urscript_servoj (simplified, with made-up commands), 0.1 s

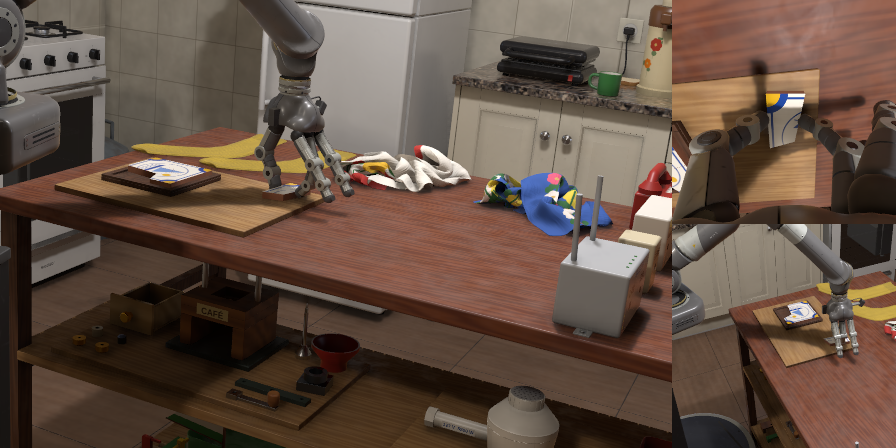R joints 22 51 -19 87 6 53 51, 564 -366 39, 0 -1 -100, -42 -91 1, 39, tips 0 -33 175, 30 117 163, 0 29 177, -30 117 163. Torso joints 821. Camera -1313 -793 560, 94 16 -30, 20 -98 8
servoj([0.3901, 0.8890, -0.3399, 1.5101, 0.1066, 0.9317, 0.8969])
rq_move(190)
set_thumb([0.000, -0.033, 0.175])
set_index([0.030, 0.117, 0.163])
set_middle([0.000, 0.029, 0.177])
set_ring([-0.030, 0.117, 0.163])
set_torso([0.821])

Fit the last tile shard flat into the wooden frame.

servoj([0.3753, 0.8325, -0.3376, 1.5466, 0.0761, 0.9489, 0.8550])
rq_move(215)
set_thumb([0.000, -0.022, 0.172])
set_index([0.030, 0.109, 0.169])
set_middle([0.000, 0.015, 0.173])
set_ring([-0.030, 0.109, 0.169])
